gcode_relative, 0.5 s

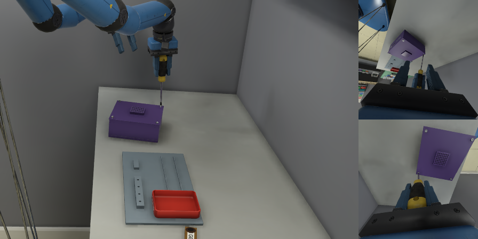R 636 145 214, 13 9 -99, -97 24 -11, 32. L 588 329 247, 11 -59 -80, 99 7 9, 44. Base. Camera -185 -1236 735, 51 76 -40, 85 -51 11

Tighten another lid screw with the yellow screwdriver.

T1 G91 G1 X-3.5 Y3.6 Z-0.4 A3.7 B8.6 C-61.3 S0.0
